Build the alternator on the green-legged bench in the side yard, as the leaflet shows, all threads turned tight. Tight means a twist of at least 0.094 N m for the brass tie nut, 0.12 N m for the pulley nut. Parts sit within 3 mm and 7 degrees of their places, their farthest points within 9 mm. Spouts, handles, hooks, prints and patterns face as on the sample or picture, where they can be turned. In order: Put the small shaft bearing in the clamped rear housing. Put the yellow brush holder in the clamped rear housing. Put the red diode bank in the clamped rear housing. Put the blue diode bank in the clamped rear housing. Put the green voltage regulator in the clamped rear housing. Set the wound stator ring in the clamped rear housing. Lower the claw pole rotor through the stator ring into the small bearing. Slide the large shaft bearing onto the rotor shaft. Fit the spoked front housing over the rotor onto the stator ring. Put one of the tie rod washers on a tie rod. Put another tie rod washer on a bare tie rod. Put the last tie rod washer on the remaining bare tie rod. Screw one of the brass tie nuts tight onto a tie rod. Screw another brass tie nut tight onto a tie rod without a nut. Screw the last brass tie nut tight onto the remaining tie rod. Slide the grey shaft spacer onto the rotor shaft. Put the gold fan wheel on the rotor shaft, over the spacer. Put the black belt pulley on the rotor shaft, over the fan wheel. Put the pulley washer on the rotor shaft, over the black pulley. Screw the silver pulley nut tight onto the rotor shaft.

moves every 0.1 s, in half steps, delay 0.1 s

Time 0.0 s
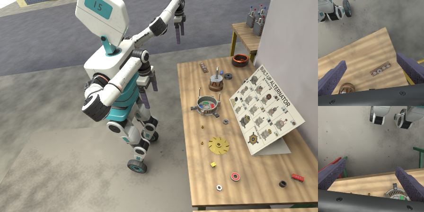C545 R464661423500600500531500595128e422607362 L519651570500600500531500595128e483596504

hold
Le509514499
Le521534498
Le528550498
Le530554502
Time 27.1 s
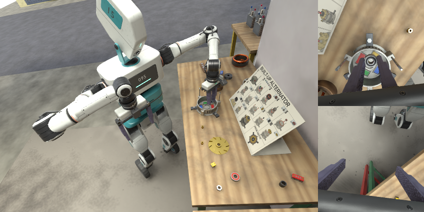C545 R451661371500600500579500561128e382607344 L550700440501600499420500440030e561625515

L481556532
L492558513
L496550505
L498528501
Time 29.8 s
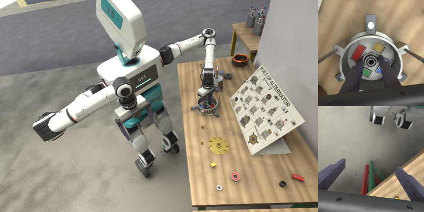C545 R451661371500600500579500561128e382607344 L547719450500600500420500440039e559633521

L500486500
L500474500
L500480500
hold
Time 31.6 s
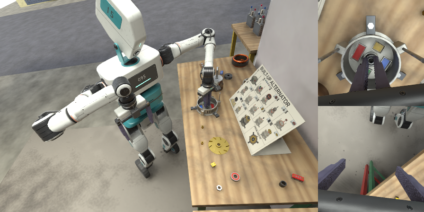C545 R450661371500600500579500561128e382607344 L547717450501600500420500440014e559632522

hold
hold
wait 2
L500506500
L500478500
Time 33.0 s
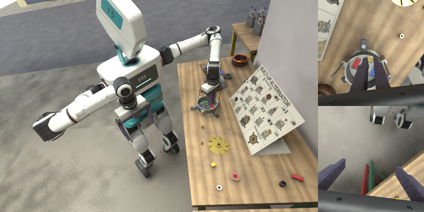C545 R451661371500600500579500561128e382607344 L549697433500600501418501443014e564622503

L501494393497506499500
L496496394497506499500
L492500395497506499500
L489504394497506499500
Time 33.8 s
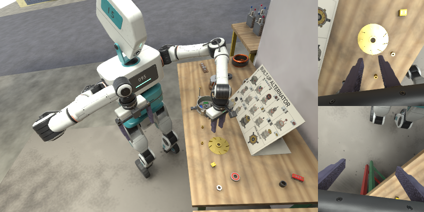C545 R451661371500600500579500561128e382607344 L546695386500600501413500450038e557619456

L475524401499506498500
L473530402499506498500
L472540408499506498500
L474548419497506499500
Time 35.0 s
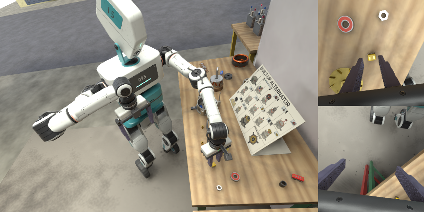C545 R451661371500600500579500561128e382607344 L535712348500600500409500459038e527635422

L501512497498498501500
L498524494
L498526497
L499520498
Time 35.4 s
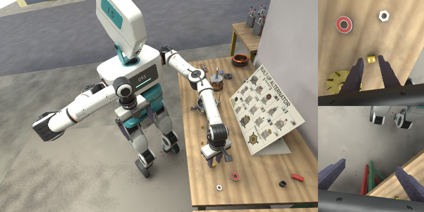C545 R451661371500600500579500561128e382607344 L534715347500600500409499458038e527637422

L500518500
L500520500
L500512500
hold
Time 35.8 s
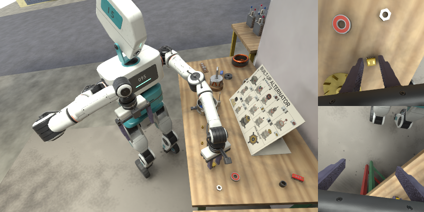C545 R451661371500600500579500561128e382607344 L535719347500600500409500458038e526639421

hold
L500500500500500500462
hold
hold
hold
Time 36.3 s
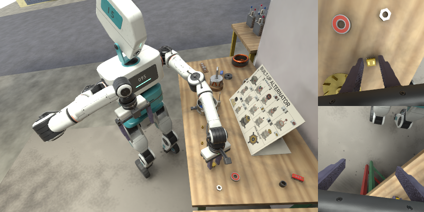C545 R451661371500600500579500561128e382607344 L534719347500600500409500458038e526640421

hold
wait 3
L501478509
L504456521500502500500
L515454548500506500500
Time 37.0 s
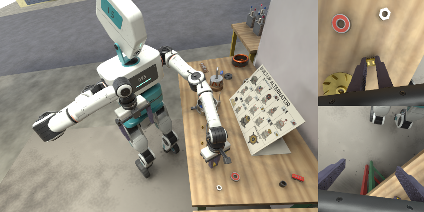C545 R451661371500600500579500561128e382607344 L534718348500600500409500458021e528638422

L522464572501510502500
L530472588501512502500
L537476595501514502500
L543478601503514501500
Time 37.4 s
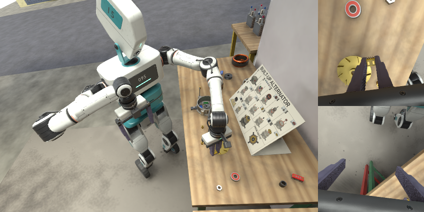C545 R451661371500600500579500561128e382607344 L538710359500600499407500463021e545629436

L548480600503514501500
L548484600501516502500
L549486602501516502500e541484598
L543488604503514501500
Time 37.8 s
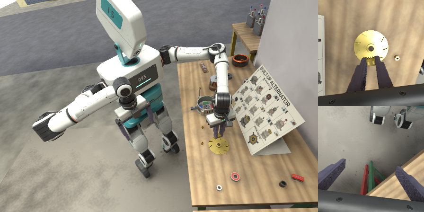C545 R451661371500600500579500561128e382607344 L547705381500600499404500473021e559624458

L535490606503514501500
L526490608503516501500
L513492609503516501500
L496496609503514501500
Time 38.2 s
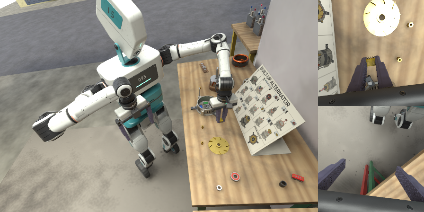C545 R451661371500600500579500561128e382607344 L557702407500600499401500486021e565622481

L479498608503514501500
L462504602503514501500
L451510593501512502500e485516585
L459522568501510502500e486512558
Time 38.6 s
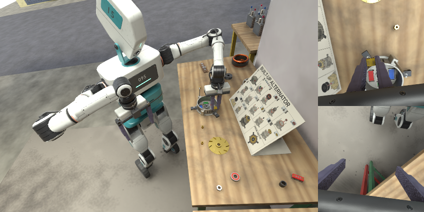C545 R451661371500600500579500561128e382607344 L552702430500600499400500497021e564626505

L476536536
L491532511503502501500
L498516501
hold
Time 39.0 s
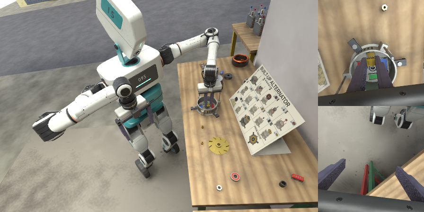C545 R451661371500600500579500561128e382607344 L546708440500600500400500502021e563628513

hold
hold
L501508502
L501516502499500498500
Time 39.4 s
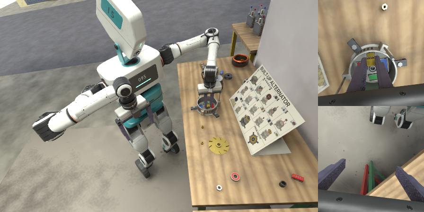C545 R451661371500600500579500561128e382607344 L546708440500600500400500502021e563628512

L501522502
L500526500
L500530500
L499528498
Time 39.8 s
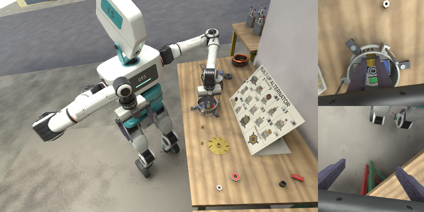C545 R451661371500600500579500561128e382607344 L546714440500600500400500502021e563630512

L500522500
L500516500
L500510500
hold
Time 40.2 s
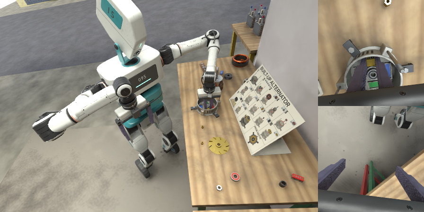C545 R451661371500600500579500561128e382607344 L546718440500600500400500502021e563631511

hold
L500502500500500500510
L500502500500500500508
hold
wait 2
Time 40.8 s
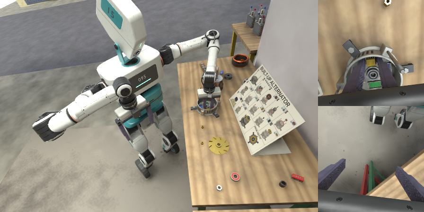C545 R451661371500600500579500561128e382607344 L546718440500600500400500502031e563631511

L500500500
L500486500
L500460500
L500438500
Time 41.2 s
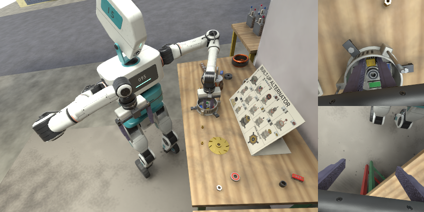C545 R451661371500600500579500561128e382607344 L546717440500600500400500502029e563631511

L501428502
L509422506500498500500
L519416514500496500500
L533416524501496502500
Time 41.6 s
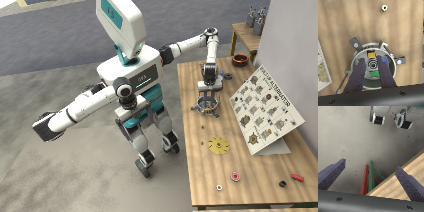C545 R451661371500600500579500561128e382607344 L547702441501600499400501502029e562628515

L549422534501496502500
L562434543
L572446550502496499500
L578460556502496499529
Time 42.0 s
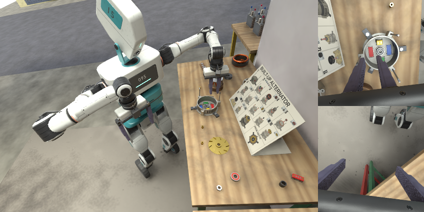C545 R451661371500600500579500561128e382607344 L557684448500600499400500499029e558628523

L581470556502496499500
L584478557502496499500
L585484559502496499500
L573488552502496499500
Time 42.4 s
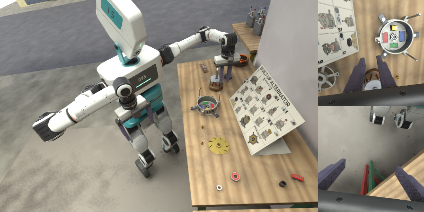C545 R451661371500600500579500561128e382607344 L575677460499600499400499496035e555631530

L554488538
L533492521
L513498508
hold
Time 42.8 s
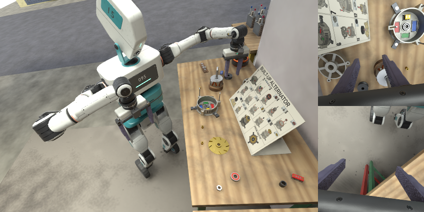C545 R451661371500600500579500561128e382607344 L587674469499600499400499494058e554632532

L500500500
hold
L500500500500498500500 B501500497
B505500488
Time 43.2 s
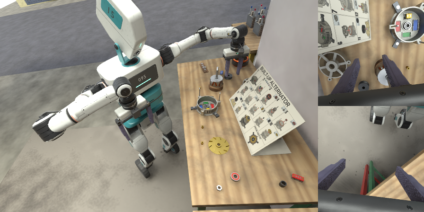C545 R451661371500600500579500561128e382607344 L587674469500600500400500494058e554632532

B511500476
L501500494 B517499464
B522499453
R498502497 L499500496 B527499443
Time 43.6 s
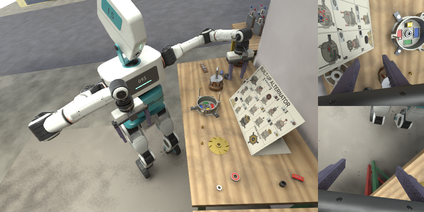C545 R447661367500600500583500555128e376607344 L590674456500600499400500500058e561632520

R497500499 B530499435
L501500497 B533498430
B534497427
B534497425
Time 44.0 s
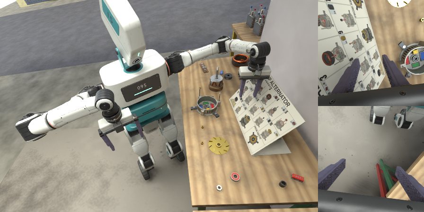C545 R435661355500600500592500538128e361607347 L593674414499600500402500519058e576632483

B534498426
B533498429
B530498434
B527498441
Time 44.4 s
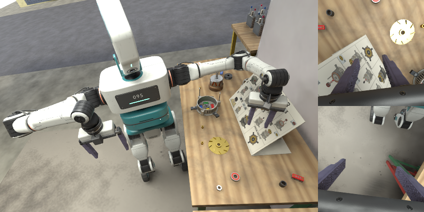C545 R418661344500600500599500516128e345607353 L585674366499600500409499541058e585632437

B523499450
B518499461
B512500473
R501500502 L501500504 B507500485
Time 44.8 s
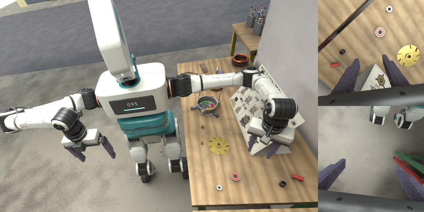C545 R405661339500600500600500501128e334607360 L574674334500600500416500555058e585632404

R503500501 L503500505
hold
hold
hold
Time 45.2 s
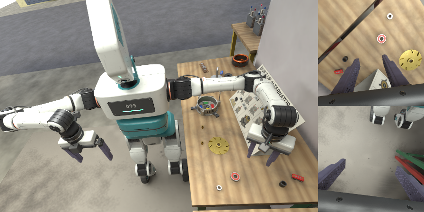C545 R404661338500600500600500498128e333607361 L572674330500600500418500557058e584632399

hold
L518516498
L538532496500498500500
L559544494
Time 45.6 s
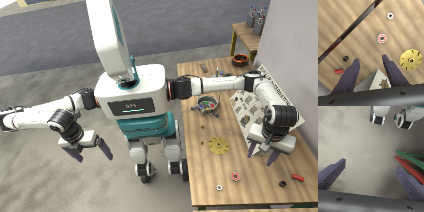C545 R403661338500600500600500498128e333607361 L573676330500600500418500557058e584633400

L575548493500498500500
L582550493
L584550492499496498500
L583550490
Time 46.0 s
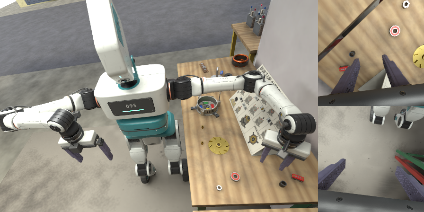C545 R404661338500600500600500498128e333607361 L589686328499600500417499556058e585634401

L583550490499498498500
L583550490499498498500
L581554492
L575556490501498497500
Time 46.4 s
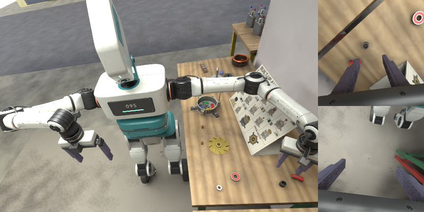C545 R404661338500600500600500498128e333607361 L607697326499600500416499554058e584634398

L569556492501496497500
L549550494
L527540494
L509522496
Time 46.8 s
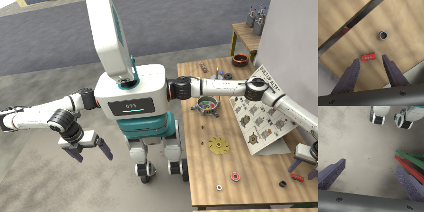C545 R404661338500600500600500498128e333607361 L621708325499600501415499552058e582634388

hold
hold
hold
L500518500498498501500
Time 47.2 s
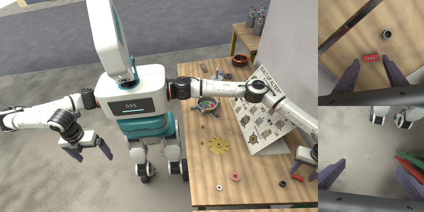C545 R404661338500600500600500498128e333607361 L623712325500600500415500552058e582635387

L500536500
L500536500499498498500
L499524498
L500512500
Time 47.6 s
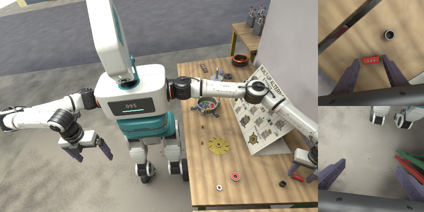C545 R404661338500600500600500498128e333607360 L623718325500600500414500551058e582636387

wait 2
L500500500500500500460
L500498500500500500460
L500500500500500500460
hold
